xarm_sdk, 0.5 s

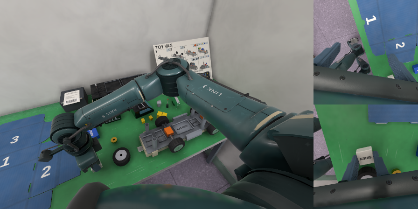R 370 86 52, 0 0 -100, 98 22 0, 33. L 299 377 197, -1 1 -100, 87 -49 -1, 110. Base. Head -25 43. Camera 105 -35 516, 67 -31 -68, -42 -91 0
right.set_servo_cartesian([370.1, 85.9, 52.1, 179.9, 0.1, 102.6])
right.set_gripper_position(252)
left.set_servo_cartesian([298.6, 377.4, 197.5, -179.4, -0.1, 60.4])
left.set_gripper_position(850)
base.move(0.0, 0.0, 0.0)
head.move(-25.0, 42.8)

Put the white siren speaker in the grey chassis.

right.set_servo_cartesian([372.9, 6.7, 134.9, 180.2, 0.0, 88.9])
right.set_gripper_position(0)
left.set_servo_cartesian([298.3, 377.3, 197.8, -179.4, -0.1, 60.4])
